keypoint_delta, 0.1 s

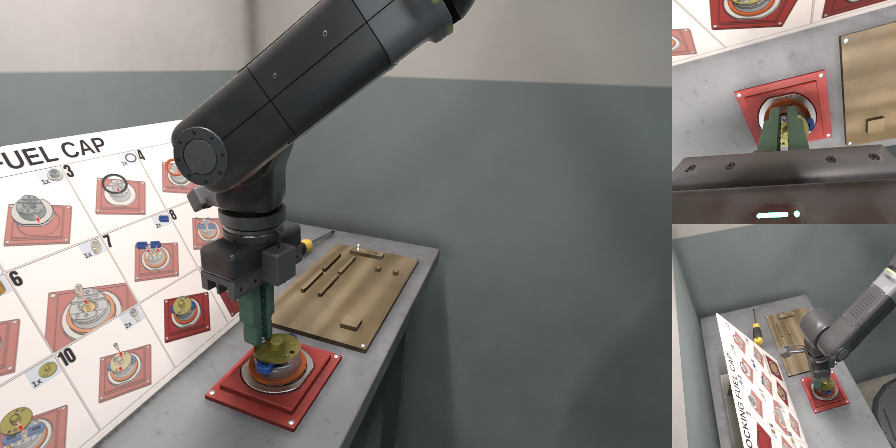R -84 294 421, 0 100 0, 53 0 85, 7. Base. Camera 344, 1 35 94, 100 -2 0

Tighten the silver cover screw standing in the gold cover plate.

R502500502478500502522500498
